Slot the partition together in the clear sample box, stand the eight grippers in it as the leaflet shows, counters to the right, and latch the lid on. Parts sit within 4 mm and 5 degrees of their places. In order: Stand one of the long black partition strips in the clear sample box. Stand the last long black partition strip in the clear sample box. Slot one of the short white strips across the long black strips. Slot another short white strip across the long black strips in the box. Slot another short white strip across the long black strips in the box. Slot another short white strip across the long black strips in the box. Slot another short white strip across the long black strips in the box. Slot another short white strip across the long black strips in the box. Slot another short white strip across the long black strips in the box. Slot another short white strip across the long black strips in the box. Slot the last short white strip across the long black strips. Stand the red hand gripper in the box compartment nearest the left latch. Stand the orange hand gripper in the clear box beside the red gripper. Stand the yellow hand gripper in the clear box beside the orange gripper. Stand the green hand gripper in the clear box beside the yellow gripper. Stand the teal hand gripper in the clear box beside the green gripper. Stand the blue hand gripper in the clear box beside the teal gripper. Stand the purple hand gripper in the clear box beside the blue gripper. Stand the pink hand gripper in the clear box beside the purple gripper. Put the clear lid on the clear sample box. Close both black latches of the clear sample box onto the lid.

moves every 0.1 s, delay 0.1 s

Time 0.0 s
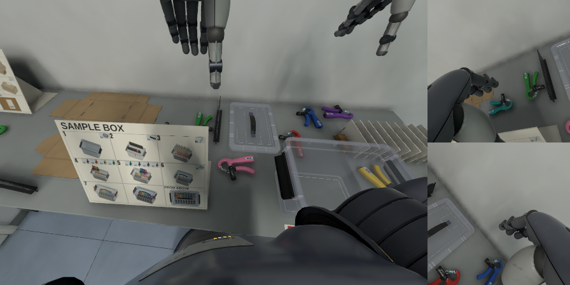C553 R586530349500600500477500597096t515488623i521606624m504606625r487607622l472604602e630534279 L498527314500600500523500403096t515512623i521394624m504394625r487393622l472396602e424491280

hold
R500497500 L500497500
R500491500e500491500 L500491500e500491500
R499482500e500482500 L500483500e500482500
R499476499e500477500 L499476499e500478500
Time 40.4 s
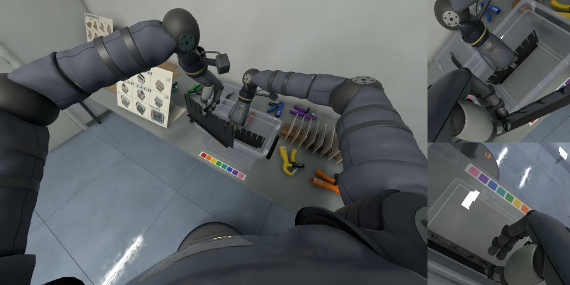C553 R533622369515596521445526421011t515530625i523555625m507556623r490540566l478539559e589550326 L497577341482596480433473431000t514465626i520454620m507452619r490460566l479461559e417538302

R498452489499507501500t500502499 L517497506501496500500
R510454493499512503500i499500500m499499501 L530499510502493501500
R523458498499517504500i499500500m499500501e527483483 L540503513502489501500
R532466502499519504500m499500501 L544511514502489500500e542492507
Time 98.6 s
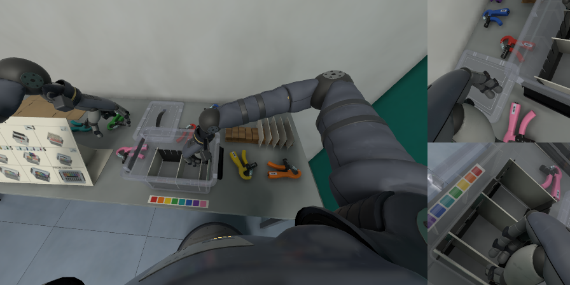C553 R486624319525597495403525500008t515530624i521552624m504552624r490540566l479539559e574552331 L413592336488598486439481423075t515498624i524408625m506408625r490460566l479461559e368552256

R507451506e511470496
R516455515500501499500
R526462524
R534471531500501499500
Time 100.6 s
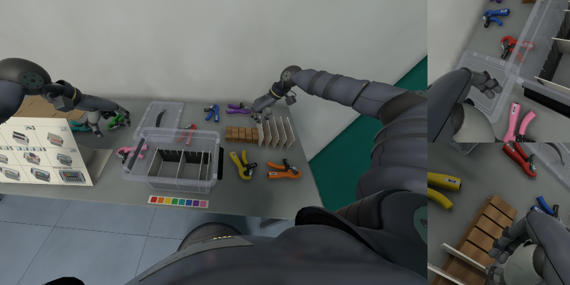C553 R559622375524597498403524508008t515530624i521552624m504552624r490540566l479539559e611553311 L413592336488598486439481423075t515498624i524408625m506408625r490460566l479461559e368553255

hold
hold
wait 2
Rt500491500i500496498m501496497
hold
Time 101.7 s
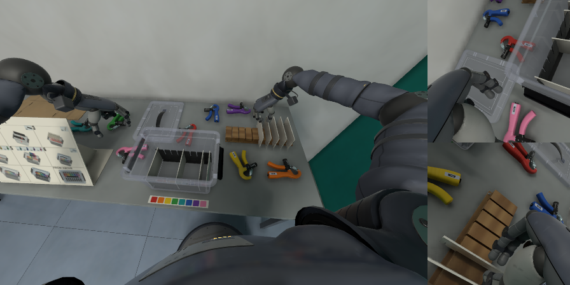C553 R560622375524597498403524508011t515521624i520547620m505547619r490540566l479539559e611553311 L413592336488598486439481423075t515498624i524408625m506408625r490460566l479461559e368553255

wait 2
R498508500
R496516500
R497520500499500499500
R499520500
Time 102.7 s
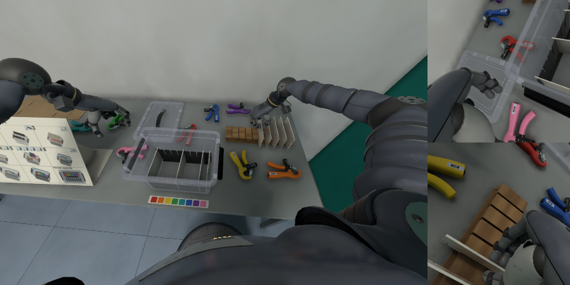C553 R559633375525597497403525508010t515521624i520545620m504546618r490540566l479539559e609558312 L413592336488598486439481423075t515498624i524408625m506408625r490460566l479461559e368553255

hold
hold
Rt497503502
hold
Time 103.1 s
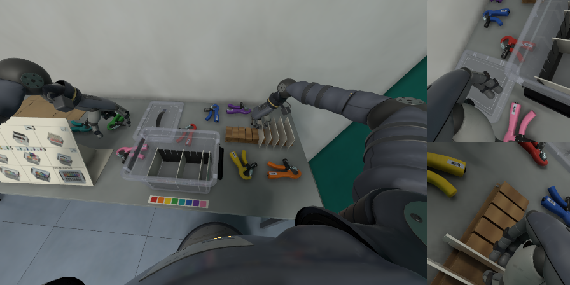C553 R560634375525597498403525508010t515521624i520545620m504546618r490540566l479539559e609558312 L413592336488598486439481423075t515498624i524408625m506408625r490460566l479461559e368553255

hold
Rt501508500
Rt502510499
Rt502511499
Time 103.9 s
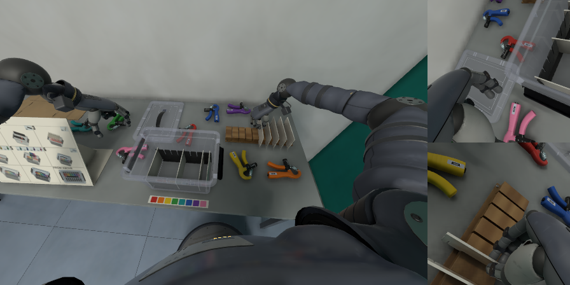C553 R560634375525597498403525508000t514533626i520547621m504547618r490540566l479539559e609558312 L413592336488598486439481423075t515498624i524408625m506408625r490460566l479461559e368553256

Rt502514496i500495497m501497499
Rt502515496m501496499
R500499499t502516495i500495498
R500492500e501494500
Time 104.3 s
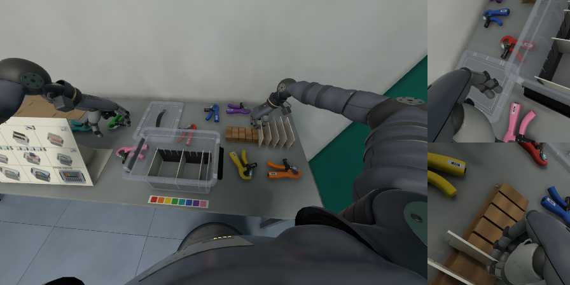C553 R560634375525597498403525508000t514535625i520547620m505548619r490540566l479539559e609558312 L413592336488598486439481423075t515498624i524408625m506408625r490460566l479461559e368553256

R500483500e503490498
R496476497e503489499
R490473494500499500500
R481469488
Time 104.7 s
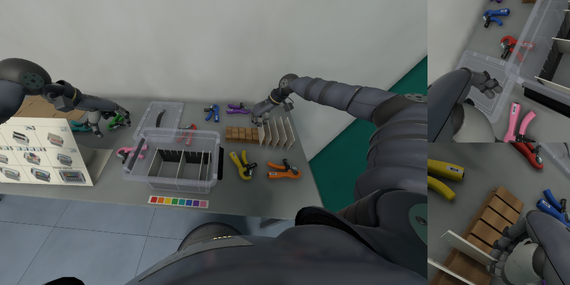C553 R559626374525597498403525508000t515535625i521548621m506548620r490540566l479539559e610553312 L413592336488598486439481423075t515498624i524408625m506408625r490460566l479461559e368553255

R472466482500499500500
R468464479499499500500
R467464478499499500500
R467464477e495484504
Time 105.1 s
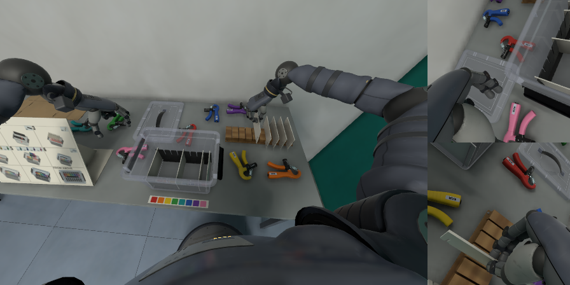C553 R547611366525597498403525506000t515535625i521548621m506548620r490540566l479539559e610548311 L413592336488598486439481423075t515498624i524408625m506408625r490460566l479461559e368553256

R466465477499499499500
R466466477
R465466476
R465467475
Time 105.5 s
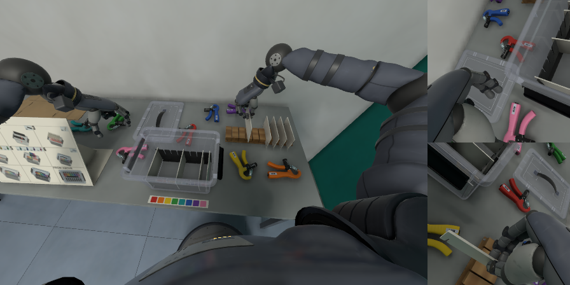C553 R534598358526597498404526505000t515535625i521548621m506548620r490540566l479539559e608543314 L413592336488598486439481423075t515498624i524408625m506408625r490460566l479461559e368553256

R465468475
R463471474500499501500e483483510
R461475473e479481511
R460480471500501501500e476484512
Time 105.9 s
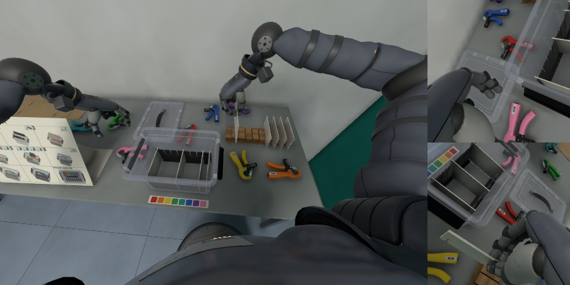C553 R518584347525597498403525505000t515535625i521548621m506548620r490540566l479539559e601537318 L413592336488598486439481423075t515498624i524408625m506408625r490460566l479461559e368553256

R458485470e472485513
R457490470e469485513
R457495470500501501500e465488513
R456500471e464489512
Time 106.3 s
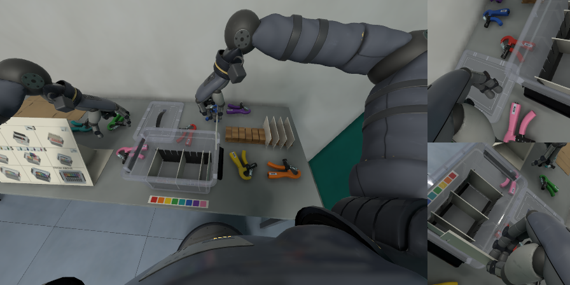C553 R497577332525597498403525506000t515535625i521548621m506548620r490540566l479539559e585528325 L413592336488598486439481423075t515498624i524408625m506408625r490460566l479461559e368553256

R458507471500501501500e462492511
R465520476e468500510
R475532482500501501500e475507508
R488539491
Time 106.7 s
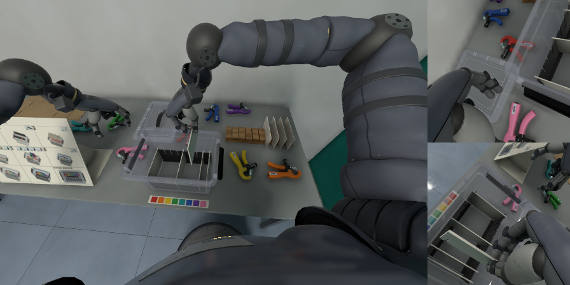C553 R481583321524597498403524507000t515535625i521548621m506548620r490540566l479539559e571528329 L413593336488598486439482423075t515498624i524408625m506408625r490460566l479461559e368553256

R497541498
R501541500
R501539500
R500530500
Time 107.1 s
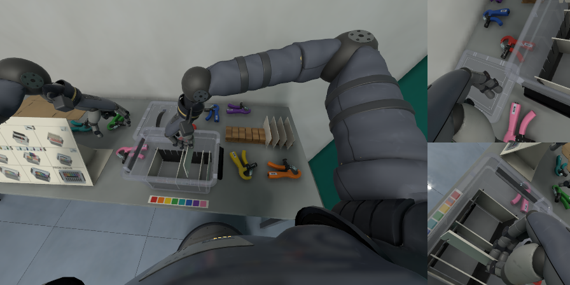C553 R478601319524597497403524508000t515535625i521548621m506548620r490540566l479539559e569536331 L413592336488598486439481423075t515498624i524408625m506408625r490460566l479461559e368553255

R500520500
R500510500
R500503499501500501500e500498500
hold
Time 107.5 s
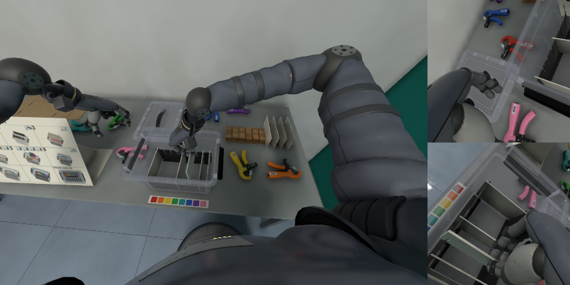C553 R478608320523597498403523508000t515535625i521548621m506548620r490540566l479539559e568539332 L413592336488598486439481423075t515498624i524408625m506408625r490460566l479461559e368552255

hold
R500503500502500499500
R500507501503501499500
R500511500503501500500
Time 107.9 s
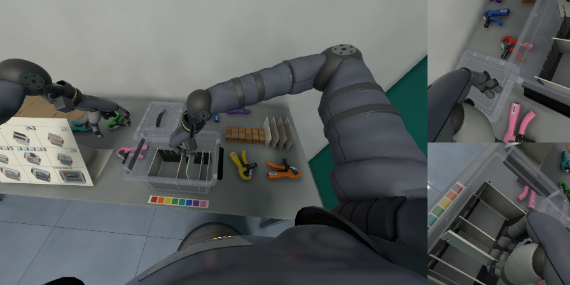C553 R478609320523597499403523508000t515535625i521548621m506548620r490540566l479539559e568539332 L413593336488598486439481423075t515498624i524408625m506408625r490460566l479461559e368553255

R501513500502500500500
R501515500
R500515500
R500516500
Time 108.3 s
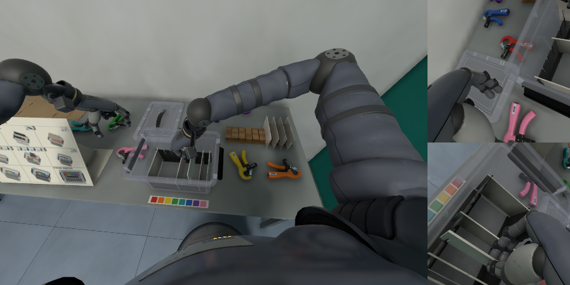C553 R478616320524597502403523509000t515535625i521548621m506548620r490540566l479539559e567543333 L413593336488598486439481423075t515498624i524408625m506408625r490460566l479461559e368553255

R500517500
R500517500
R500517500
R500517500e498508501
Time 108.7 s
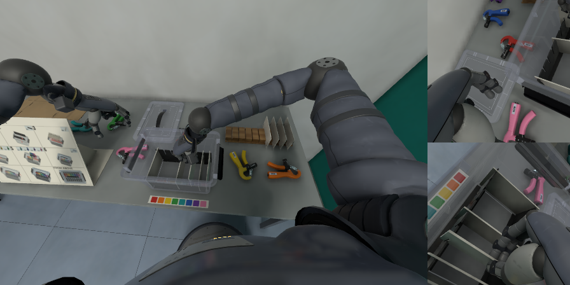C553 R478622320524597502403523509000t515535625i521548621m506548620r490540566l479539559e566546333 L413593336488598486439481423075t515498624i524408625m506408625r490460566l479461559e368553255

R501517500e497506500
R501516499
R501515499
R501513500
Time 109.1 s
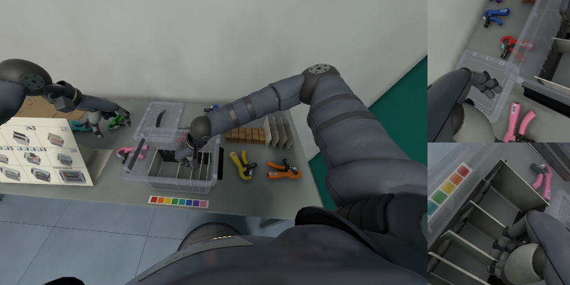C553 R479630320524597502403523509000t515535625i521548621m506548620r490540566l479539559e565550333 L413593336488598486439481423075t515498624i524408625m506408625r490460566l479461559e368553255

R501511500
R500506500
hold
hold
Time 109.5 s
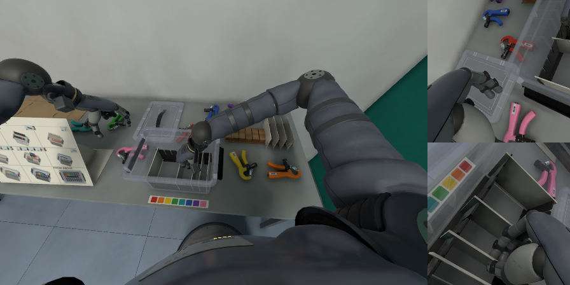C553 R479634320523597502403523509000t515535625i521548621m506548620r490540566l479539559e564553333 L413593336488598486439481423075t515498624i524408625m506408625r490460566l479461559e368553255

Rt501495499i500502501m500502502
Rt502497499m500503503
Rt503497499i500503502m500504503
Rt502495499
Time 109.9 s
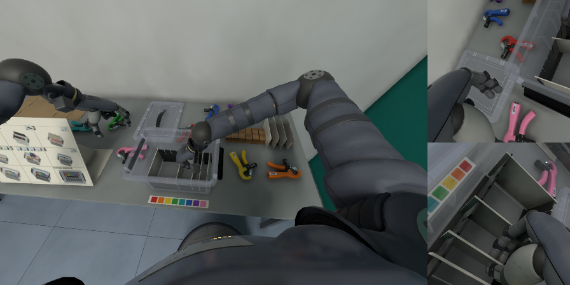C553 R479634320524597502403523509003t516532624i521550622m506551623r490540566l479539559e564553333 L413593336488598486439481423075t515498624i524408625m506408625r490460566l479461559e368553255

Rt499493500m501500500
Rt498496500m499500500
Rt498500500
Rt499503500
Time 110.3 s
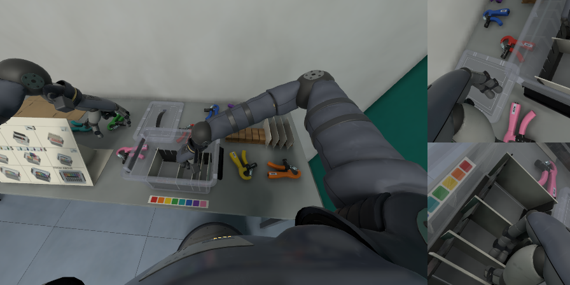C553 R479634320524597502403523509009t515527624i521551623m505551623r490540566l479539559e564553333 L413593336488598486439481423075t515498624i524408625m506408625r490460566l479461559e368553255

hold
hold
R500492500
R500482500m499501501
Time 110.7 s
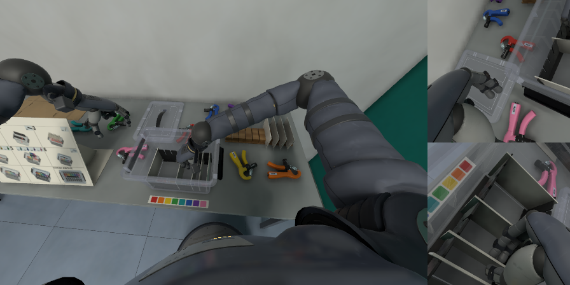C553 R479634320524597502403523509007t515530624i521551623m505551623r490540566l479539559e564553333 L413593336488598486439481423075t515498624i524408625m506408625r490460566l479461559e368553255

R500471500
R502463501
R509459506
R516459512e521473494
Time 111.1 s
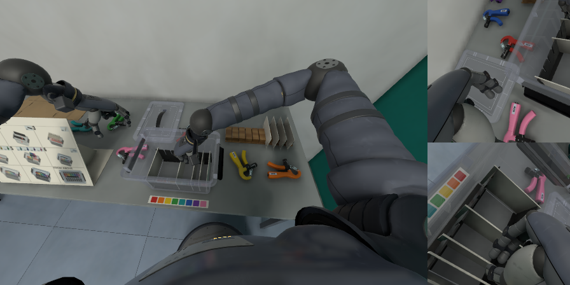C553 R480618321523597502403523509007t515530624i521551623m504552624r490540566l479539559e569544332 L413593336488598486439482423075t515498624i524408625m506408625r490460566l479461559e368553256

R524461518499499499500
R531463523
R535467526499498499500
R538472527
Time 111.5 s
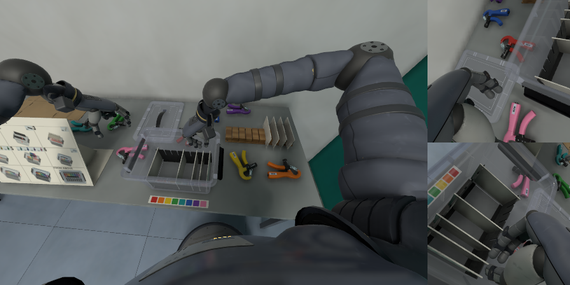C553 R491604329524597502403524508007t515530624i521551623m504552624r490540566l479539559e579537329 L413593336488598486439482423075t515498624i524408625m506408625r490460566l479461559e368553255

R541481527
R544491528499499499500e535501482
R546502528
R546510527
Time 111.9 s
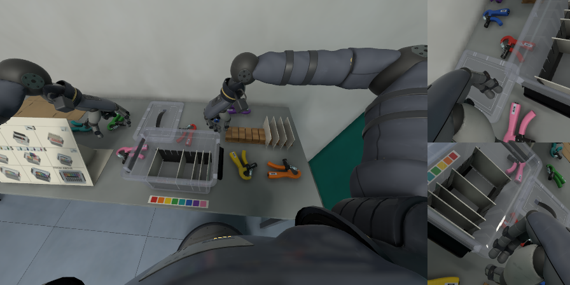C553 R512597342525597501403524506007t515530624i521551623m504552624r490540566l479539559e599537320 L413592336488598486439482423075t515498624i524408625m506408625r490460566l479461559e368553256

R545516525
R544520524499500499500
R544522524e518510486
R544522524499501500500e515507487
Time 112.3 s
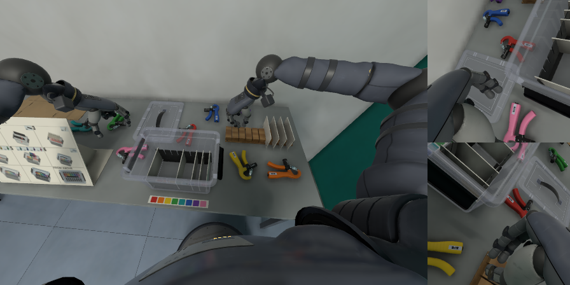C553 R529604352525597500403525505007t515530624i521551623m504552624r490540566l479539559e607542314 L413592336488598486439482423075t515498624i524408625m506408625r490460566l479461559e368553255

R543521524
R543521524500501500500
R544520525500501500500
R544520525499501500500
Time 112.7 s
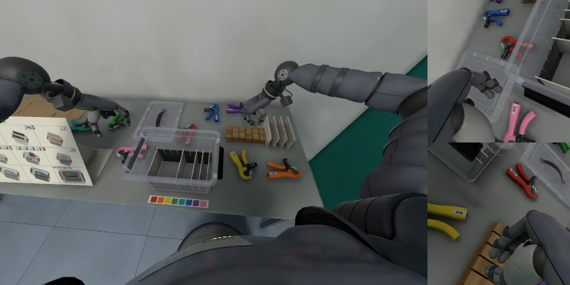C553 R551614364524597499403524507007t515530624i521551623m504552624r490540566l479539559e614547308 L413592336488598486439482423075t515498624i524408625m506408625r490460566l479461559e368552256

R541518524500501500500
R537516522500501500500e500505500
R528512517e498501502
R518508511e498503501
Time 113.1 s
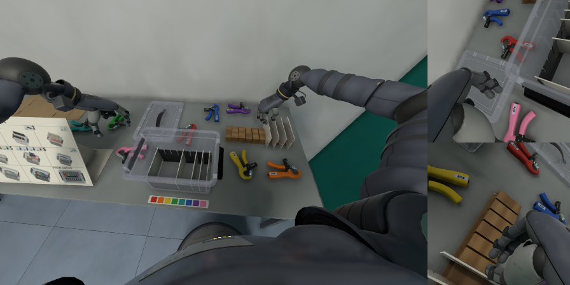C553 R567622373524597498403524508007t515530624i521551623m504552624r490540566l479539559e614550308 L413592336488598486439481423075t515498624i524408625m506408625r490460566l479461559e368553255

R509504505e499504501
hold
hold
hold
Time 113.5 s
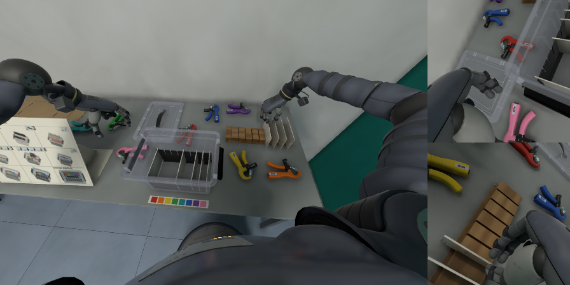C553 R569623374524597498403524508007t515530624i521551623m504552624r490540566l479539559e614551308 L413593336488598486439481423075t515498624i524408625m506408625r490460566l479461559e368553255

hold
Rt500491501i500496498m501496498
hold
Rt500492500i500496498m501497497
Rt500496500i500497498m500498498
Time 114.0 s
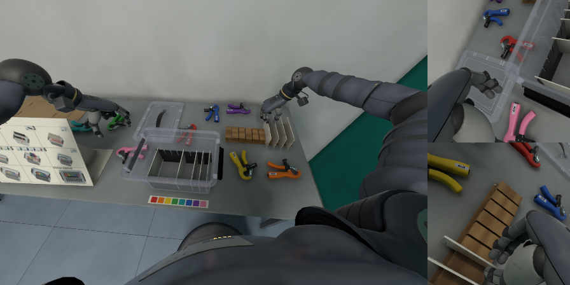C553 R569623374524597498403524508011t515523625i521547621m505549622r490540566l479539559e614551308 L413593336488598486439481423075t515498624i524408625m506408625r490460566l479461559e368553255

hold
Rm500498498
hold
hold
Rm500499499
Rm500500499
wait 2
R498508500
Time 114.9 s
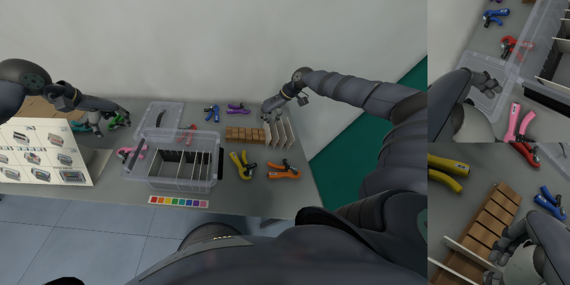C553 R569623374524597498403524508011t515520625i521545619m505546618r490540566l479539559e614551308 L413593336488598486439481423075t515498624i524408625m506408625r490460566l479461559e368553255

R496516500
R496520500
R498520500501500500500
R502518500
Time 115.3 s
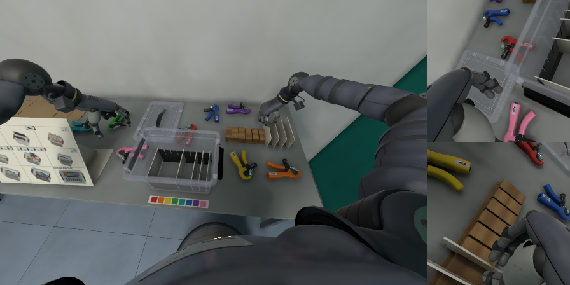C553 R568628374524597498403524508011t515520625i521545619m505546618r490540566l479539559e613553309 L413593336488598486439481423075t515498624i524408625m506408625r490460566l479461559e368553255

R504513500
R503507499
hold
hold
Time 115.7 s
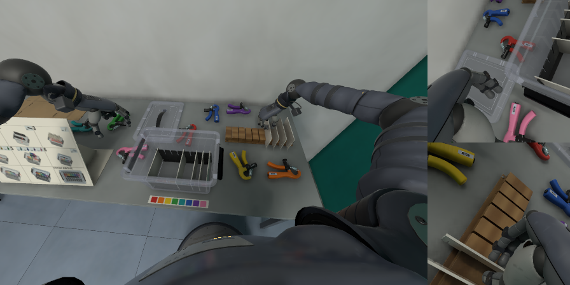C553 R569635374524597498403524508011t515520625i521545619m505546618r490540566l479539559e612555309 L413593336488598486439481423075t515498624i524408625m506408625r490460566l479461559e368553255

hold
Rt498505501
hold
Rt498506501
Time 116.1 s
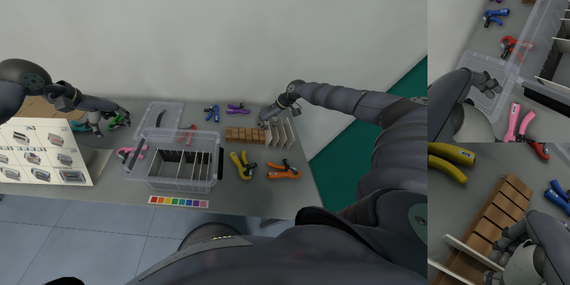C553 R569634374524597498403524508009t514522626i521545619m505546618r490540566l479539559e612555309 L413593336488598486439481423075t515498624i524408625m506408625r490460566l479461559e368553255

Rt500508500
Rt501510499
Rt502511499
Rt502511498
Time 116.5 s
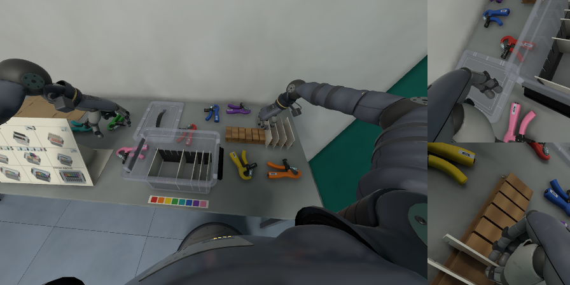C553 R569634374524597498403524508001t513530626i521545620m505546618r490540566l479539559e612555309 L413593336488598486439481423075t515498624i524408625m506408625r490460566l479461559e368553255

Rt502512498
Rt502514496i499498499m500499500
Rt502515496i499496499m500498500
Rt502516495m500496499
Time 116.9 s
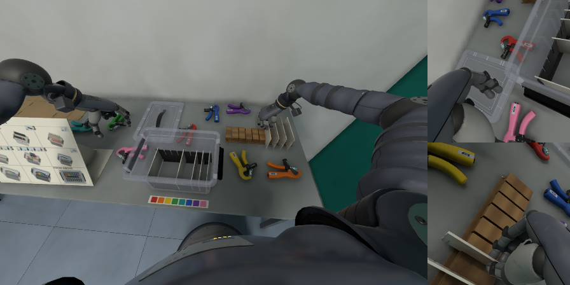C553 R569634374524597499403524508000t514535626i521547620m505548619r490540566l479539559e612555309 L413593336488598486439481423075t515498624i524408625m506408625r490460566l479461559e368553256

Rt502516495i500495498
R500499500i500494497m500495498
R500492500
R499483500e502490499
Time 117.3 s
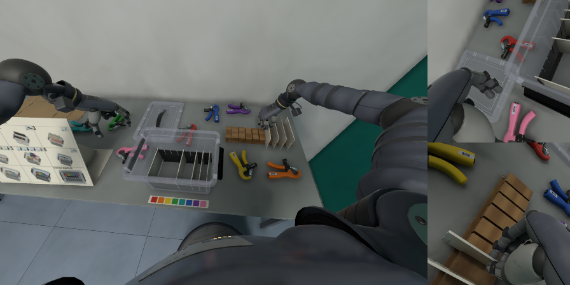C553 R569634374524597498403524508000t514535626i521547621m504547619r490540566l479539559e612555309 L413593336488598486439481423075t515498624i524408625m506408625r490460566l479461559e368553255

R496477498
R490473495
R479470490499500499500
R469467486498499498500
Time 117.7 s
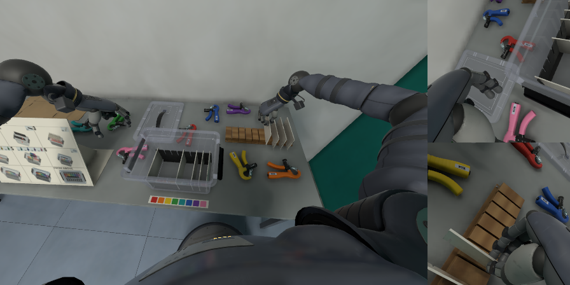C553 R565624373524597498403524508000t514534626i521547621m504547619r490540566l479539559e614551308 L413593336488598486439481423075t515498624i524408625m506408625r490460566l479461559e368553256

R464466483498499498500
R463465482498500499500
R463465481498500499500e492485507
R463466480498500499500e489482509
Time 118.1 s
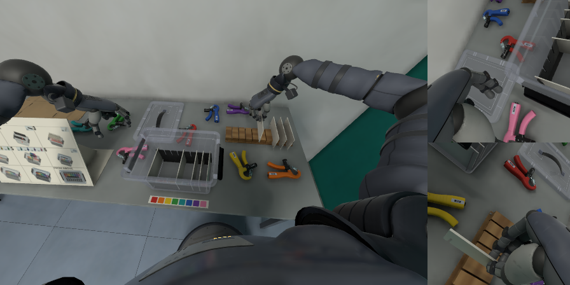C553 R550609365527596496404527507000t514535626i521547621m504547619r490540566l479539559e612546309 L413593336488598486439481423075t515498624i524408625m506408625r490460566l479461559e368553255

R463467479498500499500
R463468478498500499500
R463469476
R464470473
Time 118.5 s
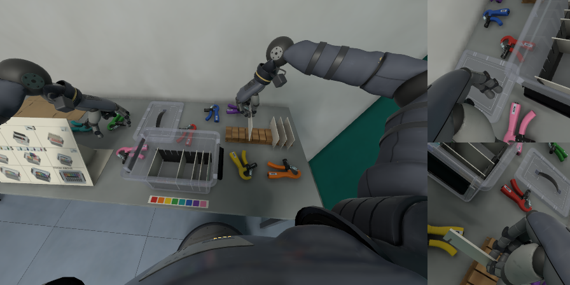C553 R532592354528596494404529506000t514535626i521547621m504547619r490540566l479539559e606538314 L413593336488598486439481423075t515498624i524408625m506408625r490460566l479461559e368553255

R465472471e486482507
R465473469e484480507
R463476469
R461480469
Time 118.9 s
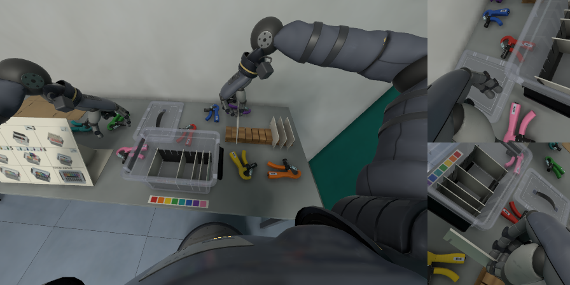C553 R518582343529596494404529506000t514535626i521547621m504547619r490540566l479539559e602532316 L413592336488598486439481423075t515498624i524408625m506408625r490460566l479461559e368553256

R458486471500500501500
R455492475501500502500e468485513
R452498479502500502500e463485513
R450503482502501502500e460488513
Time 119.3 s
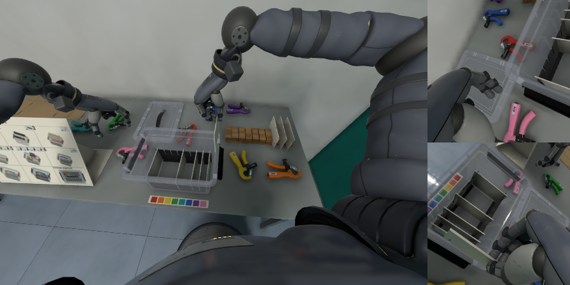C553 R496577330527596496404527506000t514535626i521547621m504547619r490540566l479539559e585523323 L413592336488598486439481423075t515498624i524408625m506408625r490460566l479461559e368553256

R449507485502501502500e456493513
R449509488502500503500e454496511
R449512490501500503500e453499509
R450513491501501502500
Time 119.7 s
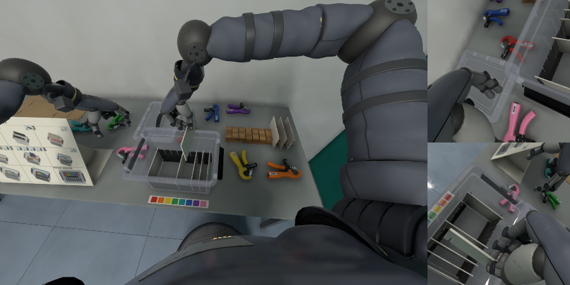C553 R477580325524597498403525507000t514535626i521547621m504547619r490540566l479539559e570521327 L413592336488598486439481423075t515498624i524408625m506408625r490460566l479461559e368553255

R452515491
R457519492501500501500
R475528495e472510502
R493537499
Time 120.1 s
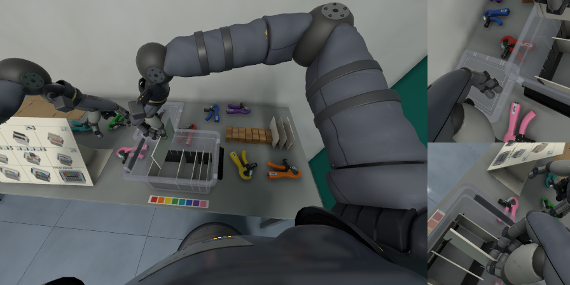C553 R457590321524597498403524508000t514535626i521547621m504547619r490540566l479539559e548524330 L413592336488598486439482423075t515498624i524408625m506408625r490460566l479461559e369553256

R501540500
R502539500
R501531500
R500521500
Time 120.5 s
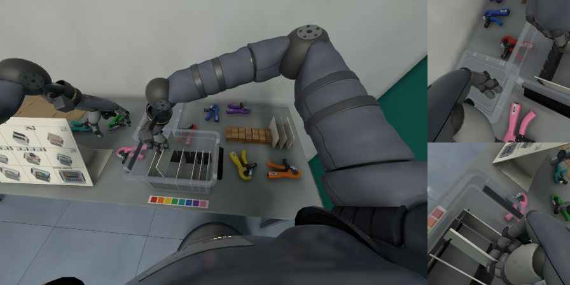C553 R456605321523597498403523508000t515535626i521547621m504547619r490540566l479539559e545531331 L413592336488598486439481423075t515498624i524408625m506408625r490460566l479461559e368553255

R500510500e498502500
hold
hold
hold
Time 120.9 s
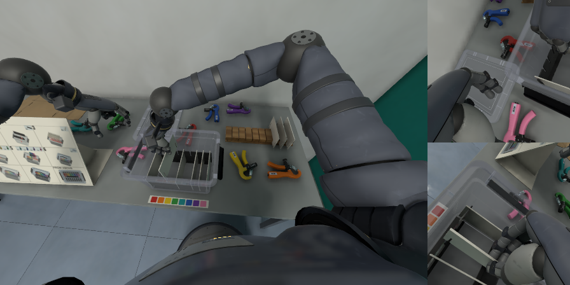C553 R456608321523597499403523508000t515535626i521547621m504547619r490540566l479539559e545533332 L413592336488598486439481423075t515498624i524408625m506408625r490460566l479461559e368553256

hold
R500500500
R500502500500499500500
R500505500499496500500
